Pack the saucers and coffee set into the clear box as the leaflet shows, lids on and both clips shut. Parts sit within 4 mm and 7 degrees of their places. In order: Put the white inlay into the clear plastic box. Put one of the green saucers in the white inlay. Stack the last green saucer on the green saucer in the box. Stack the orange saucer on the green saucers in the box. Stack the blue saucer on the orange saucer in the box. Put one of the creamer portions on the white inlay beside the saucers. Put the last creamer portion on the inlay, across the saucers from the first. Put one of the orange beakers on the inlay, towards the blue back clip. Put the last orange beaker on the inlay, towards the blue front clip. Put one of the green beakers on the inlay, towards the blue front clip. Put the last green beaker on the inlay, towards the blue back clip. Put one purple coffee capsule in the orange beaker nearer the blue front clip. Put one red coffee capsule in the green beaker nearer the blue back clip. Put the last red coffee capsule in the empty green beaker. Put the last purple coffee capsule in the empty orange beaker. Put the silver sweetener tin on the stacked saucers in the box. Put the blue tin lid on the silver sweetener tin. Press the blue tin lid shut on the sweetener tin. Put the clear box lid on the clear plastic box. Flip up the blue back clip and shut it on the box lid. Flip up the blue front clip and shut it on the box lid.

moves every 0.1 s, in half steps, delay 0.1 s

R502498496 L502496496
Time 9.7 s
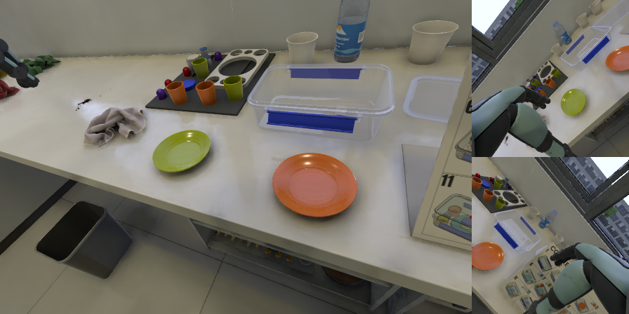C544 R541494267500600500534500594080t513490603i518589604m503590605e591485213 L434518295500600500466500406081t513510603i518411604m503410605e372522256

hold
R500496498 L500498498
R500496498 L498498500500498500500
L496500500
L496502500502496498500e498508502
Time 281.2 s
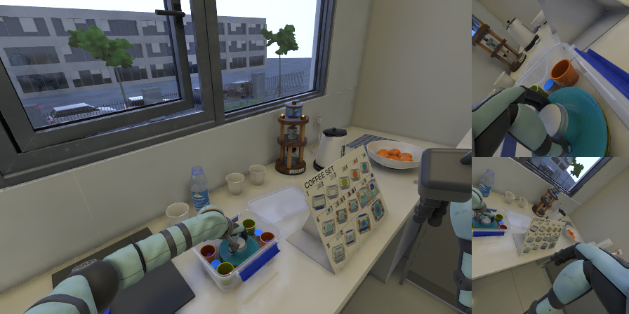C526 R545546287500600500538500593080t513490603i518589604m503590605e598497223 L493650386500600501443501418054t512494604i518427605m503428605e428595314

Lt500506500i500494500m500494500
Lt501507500i500494500m500494500
Lt501505500i500497500
hold
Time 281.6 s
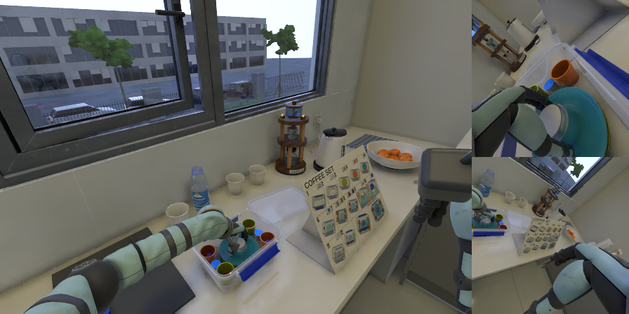C526 R545546287500600500538500593080t513490603i518589604m503590605e598497223 L493649386500600501443501418066t512500604i518421605m503422605e428595314

L500492498
L500470498
L498444496
L488428491500496500500
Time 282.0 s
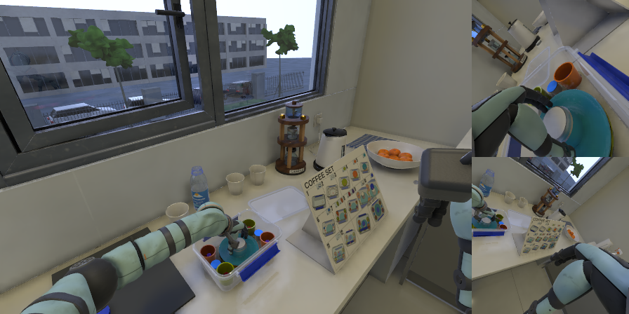C526 R545546287500600500538500593080t513490603i518589604m503590605e598497223 L493644385500600502443501418066t513500604i518421605m503422605e426592315

L471422485500490500500
L445442472498480500500
L420470461498470500500
L408482458500464498500
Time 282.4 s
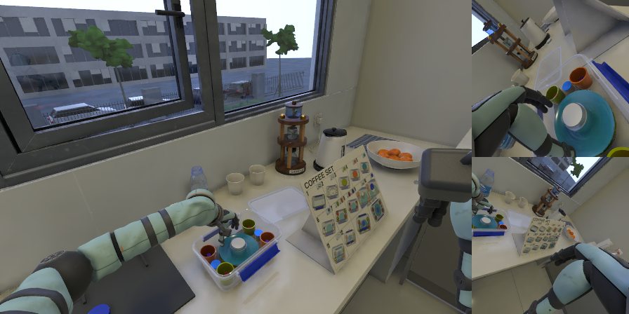C526 R545546287500600500538500593080t513490603i518589604m503590605e598497223 L482632380500600501456501410066t513500604i518421605m503422605e413587312

L406486456500464500500e422474465
L406488456498464500500
L406488456498464500500
L408494456498464500500
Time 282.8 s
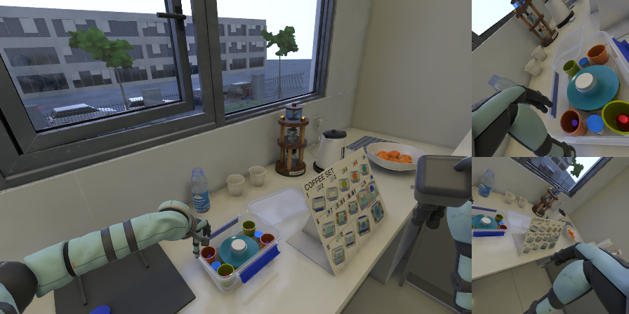C526 R545547288500600500538500593080t513490603i518589604m503590605e598497224 L462630371501600502482502402066t513500604i518421605m503422605e396582304

L408498458498462500500
L408506458498462502500
L408512456498464502500
L410516456498464500500
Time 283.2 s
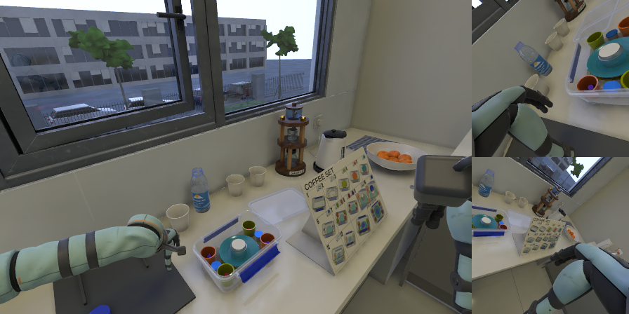C526 R545547288500600500538500593080t513490603i518589604m503590605e598497223 L443632361500600501510501400066t513500604i518421605m503422605e384573294

L412520458498464500500
L412528458498464500500
L412532460498464502500
L414534460498464502500
